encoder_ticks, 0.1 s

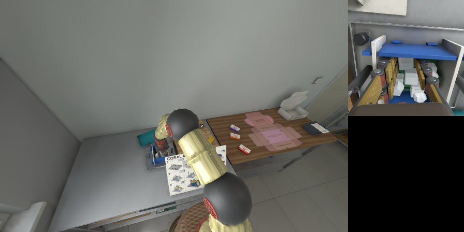R joints -23 26 38 86 0 30 -171, 550 224 915, 0 0 -100, -23 97 0, 33. Torso joints 338. Base. Camera 61 187 1833, 71 -8 -70, -10 -99 0
1783,2345,2476,3028,2050,2390,108,33,338,0,0,2048

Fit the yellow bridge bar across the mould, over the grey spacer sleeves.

1783,2340,2474,3031,2050,2394,108,42,338,0,0,2048
